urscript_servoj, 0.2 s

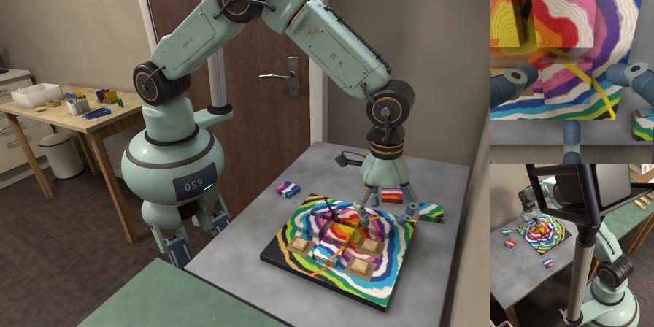R joints -20 46 79 -3 47 -57, 546 203 58, 1 1 -100, 19 98 1, 68, tips 0 -42 147, 36 21 147, -36 20 147. Torso joints 279. Base. Camera 856 -335 525, -74 48 -48, 59 80 -11
servoj([-0.3424, 0.8091, 1.3837, -0.0579, 0.8126, -0.9957])
rq_move(133)
set_thumb([0.000, -0.042, 0.147])
set_index([0.036, 0.021, 0.147])
set_middle([-0.036, 0.020, 0.147])
set_torso([0.279])
set_base([0.000, 0.000, 0.0000])

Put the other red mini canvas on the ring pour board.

servoj([-0.4025, 0.7877, 1.3807, -0.0684, 0.8473, -0.9355])
set_index([0.037, 0.021, 0.147])
set_middle([-0.037, 0.021, 0.147])
set_base([0.000, 0.000, 0.0001])
